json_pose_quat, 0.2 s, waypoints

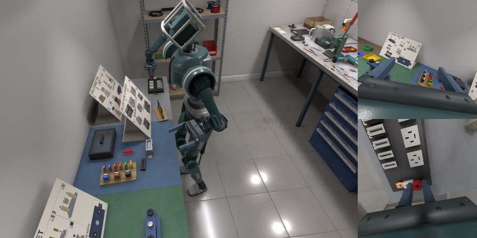R 182 -571 74, 0 0 -100, 98 -18 0, 24. L 272 482 311, 99 11 -7, 11 -99 5, 110. Base. Camera 451 1157 1029, -21 -73 -65, -95 31 -4
{"right": {"position": [0.182, -0.571, 0.074], "rotation": [0.002, -0.769, -0.639, 0.001], "gripper": 0.024}, "left": {"position": [0.272, 0.482, 0.311], "rotation": [0.020, -0.729, -0.058, -0.682], "gripper": 0.110}, "base": [0.000, 0.000, 0.000]}

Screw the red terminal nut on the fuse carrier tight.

{"right": {"position": [0.181, -0.571, 0.074], "rotation": [-0.001, -0.901, -0.433, 0.004], "gripper": 0.019}}
